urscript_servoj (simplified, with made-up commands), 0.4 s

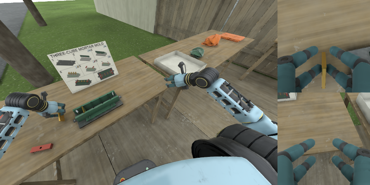R joints -30 58 36 133 58 -60 105, 471 -371 176, 76 11 -64, 14 -99 0, 30, tips 19 -23 131, 19 23 132, -19 23 131, -19 -23 131. L joints 39 47 -34 92 48 -85 117, 572 323 57, 35 2 -94, 5 -100 0, 19, tips 19 18 131, 19 -17 131, -19 -9 128, -19 10 129. Torso joints 704. Base. Camera 125 -29 563, 62 -24 -75, -36 -93 0
right: servoj([-0.5310, 1.0073, 0.6305, 2.3234, 1.0158, -1.0549, 1.8288])
right: rq_move(187)
right: set_thumb([0.019, -0.023, 0.131])
right: set_index([0.019, 0.023, 0.132])
right: set_middle([-0.019, 0.023, 0.131])
right: set_ring([-0.019, -0.023, 0.131])
left: servoj([0.6803, 0.8200, -0.6012, 1.6096, 0.8417, -1.4755, 2.0473])
left: rq_move(212)
left: set_thumb([0.019, 0.018, 0.131])
left: set_index([0.019, -0.017, 0.131])
left: set_middle([-0.019, -0.009, 0.128])
left: set_ring([-0.019, 0.010, 0.129])
set_torso([0.704])
set_base([0.000, 0.000, 0.0000])

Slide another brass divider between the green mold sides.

right: set_index([0.019, 0.024, 0.132])
right: set_middle([-0.019, 0.024, 0.131])
right: set_ring([-0.019, -0.024, 0.131])
left: servoj([0.5499, 0.8664, -0.5767, 1.7022, 0.7218, -1.2552, 2.1143])
left: set_thumb([0.019, 0.017, 0.130])
left: set_middle([-0.019, 0.002, 0.123])
left: set_ring([-0.019, -0.002, 0.123])
set_base([0.000, 0.000, 0.0003])
